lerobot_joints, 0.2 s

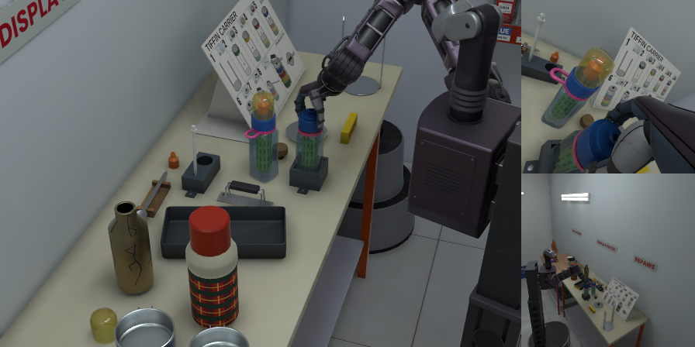R joints 133 31 -129 131 73 -72 119, 442 -108 1029, 0 0 -100, 93 -37 0, 51, tips 14 7 105, 21 70 105, 5 71 105, -8 35 47, -19 35 42. Torso joints 650. Base. Camera -338 1240 2030, 45 -66 -60, -83 -56 -1
{"j1.pos": 132.9, "j2.pos": 31.2, "j3.pos": -129.3, "j4.pos": 131.1, "j5.pos": 73.3, "j6.pos": -72.1, "j7.pos": 119.2, "grip.pos": 63, "thumb_x.pos": 13.8, "thumb_y.pos": 7.3, "thumb_z.pos": 104.6, "index_x.pos": 20.7, "index_y.pos": 70.3, "index_z.pos": 105.3, "middle_x.pos": 5.5, "middle_y.pos": 71.2, "middle_z.pos": 105.2, "ring_x.pos": -8.1, "ring_y.pos": 35.5, "ring_z.pos": 46.9, "little_x.pos": -18.5, "little_y.pos": 35.4, "little_z.pos": 42.5, "t1.pos": 650.3, "forward.pos": 0.0, "left.pos": 0.0, "turn_left.pos": 0.0}

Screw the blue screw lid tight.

{"j1.pos": 133.0, "j2.pos": 31.5, "j3.pos": -129.3, "j4.pos": 131.1, "j5.pos": 73.3, "j6.pos": -71.9, "j7.pos": 118.5, "grip.pos": 45, "thumb_x.pos": 13.4, "thumb_y.pos": 12.8, "thumb_z.pos": 104.1, "index_x.pos": 20.2, "index_y.pos": 67.7, "index_z.pos": 105.3, "middle_x.pos": 5.5, "middle_y.pos": 68.2, "middle_z.pos": 105.2, "ring_x.pos": -8.1, "ring_y.pos": 35.6, "ring_z.pos": 46.9, "little_x.pos": -18.3, "little_y.pos": 35.5, "little_z.pos": 42.3, "t1.pos": 650.4, "forward.pos": -0.1, "left.pos": 0.0, "turn_left.pos": 0.0}
